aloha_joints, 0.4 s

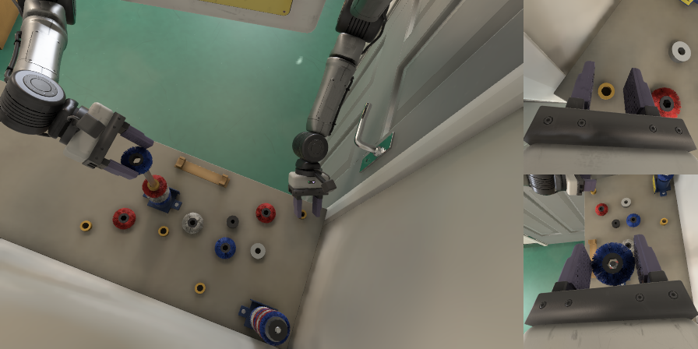R joints -25 22 -6 139 64 -75 126, 248 -122 296, 17 82 -55, 98 -21 0, 55. L joints -38 12 -10 101 111 21 84, 242 265 56, 83 14 -54, 17 -99 0, 40. Torso joints 562. Base. Camera 459 55 841, -36 9 -93, -9 99 13
[-0.670, 0.201, -0.178, 1.768, 1.945, 0.359, 1.462, 0.42, -0.440, 0.388, -0.111, 2.424, 1.119, -1.309, 2.192, 0.59, 0.562, 0.000, 0.000, 0.000]

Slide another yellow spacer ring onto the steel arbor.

[-0.656, 0.170, -0.157, 1.719, 1.868, 0.323, 1.518, 0.39, -0.446, 0.382, -0.120, 2.413, 1.111, -1.299, 2.178, 0.56, 0.562, 0.000, 0.000, 0.000]
